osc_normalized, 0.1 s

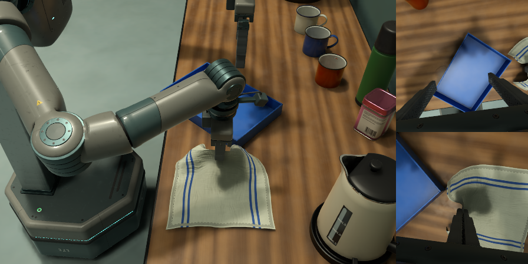R 626 -380 853, -1 11 -99, 4 -99 -11, 3. L 666 -113 995, 0 0 -100, 0 -100 0, 128. Camera 633 -1077 1624, -6 71 -70, 100 8 0

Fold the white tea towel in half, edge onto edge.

[0.002, -0.034, 0.064, 0.058, 0.003, 0.000, 0.96, 0.000, 0.000, 0.000, 0.000, 0.000, 0.000, -1.00]
